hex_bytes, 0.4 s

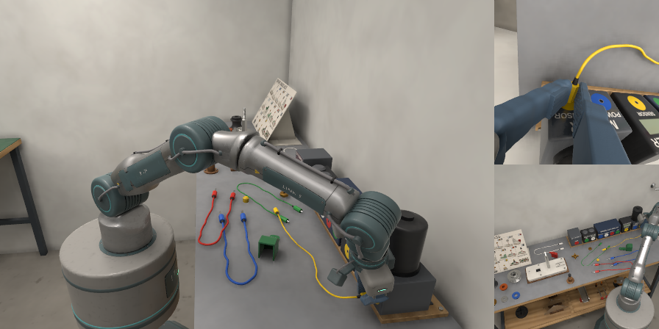R 253 536 559, 20 92 33, -15 -31 94, 9. Base. Camera 586, 0 40 92, 100 0 0

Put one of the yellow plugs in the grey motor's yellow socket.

7F48017F1808808803B82800800800
